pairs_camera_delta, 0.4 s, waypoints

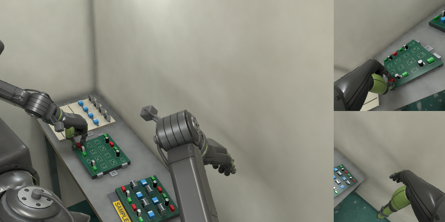R 75 148 873, -6 80 59, 73 -37 57, 96, tips 15 -12 123, 21 106 124, 4 106 125, -13 107 122, -28 104 102. L -304 111 1349, -3 80 60, -80 34 -50, 0, tips 16 -38 124, 16 -56 125, 7 -45 63, -10 -43 56, -22 -42 51. Base. Camera 940, 6 -80 -59

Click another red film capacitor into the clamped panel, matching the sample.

R: position x=-1 y=+0 z=-1 | L: position x=-1 y=+12 z=+8 grip=+1 thumb thumb_x=+5 thumb_y=-34 thumb_z=-18 index index_x=+7 index_y=+33 index_z=-19 middle middle_x=+0 middle_y=+0 middle_z=+1 ring ring_x=+0 ring_y=+0 ring_z=+1 little little_x=+1 little_y=+1 little_z=+1 | base forward=+0 left=+0 turn_left=+0.0
